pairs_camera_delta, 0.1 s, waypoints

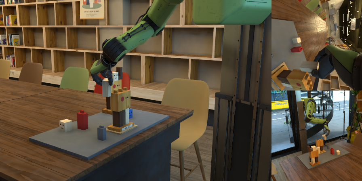R -127 -35 1235, 25 58 78, -91 -14 39, 25, tips 16 25 124, 24 65 126, 7 65 125, -10 43 56. Base. Camera 470, 0 -98 -21

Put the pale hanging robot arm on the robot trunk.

position x=+13 y=+3 z=+8 rotation rx=+1.1 ry=+3.9 rz=+0.2 grip=-14 thumb thumb_x=+2 thumb_y=+15 thumb_z=-4 index index_x=-1 index_y=-8 index_z=-2 middle middle_x=+0 middle_y=-5 middle_z=-2 ring ring_x=+0 ring_y=+0 ring_z=+0 | base forward=+0 left=+0 turn_left=+0.0
